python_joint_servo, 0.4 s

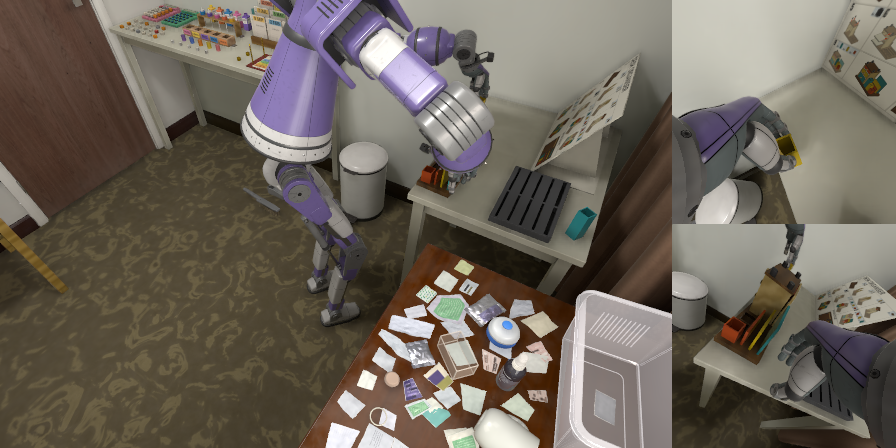R joints 54 90 -89 126 13 -19 54, 296 -289 852, 1 1 -100, 86 51 1, 39, tips 15 20 124, 24 73 125, 6 74 125, -10 40 66. L joints 61 10 -47 70 14 -75 77, 601 38 868, 0 -30 -95, -85 -50 16, 28, tips 15 -26 124, 24 -68 126, 6 -69 125, -10 -41 57. Torso joints 494. Base. Camera -301 -937 1590, 23 64 -74, 93 -37 -3
right.servo_j([0.948, 1.567, -1.554, 2.205, 0.226, -0.328, 0.941])
right.gripper.move(0.039)
right.move_thumb(0.015, 0.020, 0.124)
right.move_index(0.024, 0.073, 0.125)
right.move_middle(0.006, 0.074, 0.125)
right.move_ring(-0.010, 0.040, 0.066)
left.servo_j([1.065, 0.170, -0.822, 1.229, 0.245, -1.315, 1.350])
left.gripper.move(0.028)
left.move_thumb(0.015, -0.026, 0.124)
left.move_index(0.024, -0.068, 0.126)
left.move_middle(0.006, -0.069, 0.125)
left.move_ring(-0.010, -0.041, 0.057)
torso.move(0.494)
base.move(0.000, 0.000, 0.000)

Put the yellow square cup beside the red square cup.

right.servo_j([0.946, 1.565, -1.556, 2.203, 0.222, -0.328, 0.945])
right.move_ring(-0.010, 0.041, 0.065)
left.servo_j([0.945, 0.256, -0.920, 1.742, 0.109, -1.645, 1.501])
left.gripper.move(0.013)
left.move_thumb(0.016, -0.040, 0.121)
left.move_index(0.023, -0.060, 0.124)
left.move_middle(0.006, -0.062, 0.123)
left.move_ring(-0.010, -0.043, 0.055)
